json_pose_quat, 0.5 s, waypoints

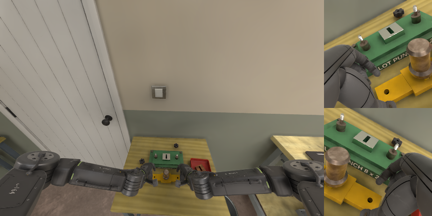R 415 -71 33, 0 31 -95, 100 0 0, 29, tips 13 11 104, 12 67 105, 6 37 62, -9 34 55, -18 33 50. L 415 57 33, 0 -31 -95, -100 0 0, 29, tips 13 -11 104, 13 -68 105, 6 -37 63, -8 -34 55, -18 -33 50. Base. Camera 141 3 672, 81 3 -59, 4 -100 0
{"right": {"position": [0.415, -0.071, 0.033], "rotation": [0.111, -0.698, -0.699, -0.110], "gripper": 0.029, "thumb": [0.013, 0.011, 0.104], "index": [0.012, 0.067, 0.105], "middle": [0.006, 0.037, 0.062], "ring": [-0.009, 0.034, 0.055], "little": [-0.018, 0.033, 0.050]}, "left": {"position": [0.415, 0.057, 0.033], "rotation": [0.111, 0.699, -0.698, 0.111], "gripper": 0.029, "thumb": [0.013, -0.011, 0.104], "index": [0.013, -0.068, 0.105], "middle": [0.006, -0.037, 0.063], "ring": [-0.008, -0.034, 0.055], "little": [-0.018, -0.033, 0.050]}, "base": [0.000, 0.000, 0.000]}

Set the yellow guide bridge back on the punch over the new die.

{"right": {"position": [0.415, -0.071, 0.013], "rotation": [0.111, -0.699, -0.698, -0.110], "gripper": 0.017, "thumb": [0.013, 0.018, 0.104], "index": [0.012, 0.057, 0.105], "middle": [0.006, 0.037, 0.061], "little": [-0.018, 0.033, 0.049]}, "left": {"position": [0.414, 0.057, 0.013], "gripper": 0.018, "thumb": [0.012, -0.018, 0.104], "index": [0.013, -0.058, 0.105], "middle": [0.006, -0.037, 0.062]}}
